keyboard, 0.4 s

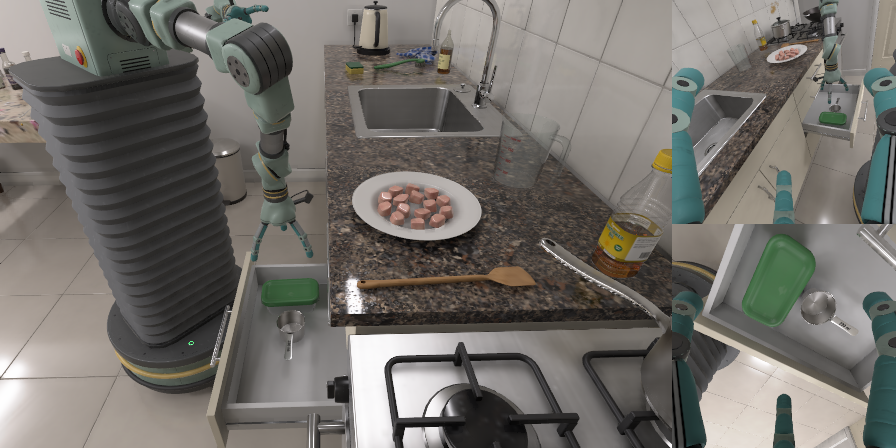R -141 646 813, 2 100 0, 7 -1 -100, 142, tips 0 -83 146, 71 40 147, -71 41 147. L -286 224 1431, 52 16 -84, -80 -24 -54, 142, tips 0 82 147, 71 -41 147, -71 -41 147. Camera 1377, 0 58 82, 100 0 0

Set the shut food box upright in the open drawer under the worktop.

esc
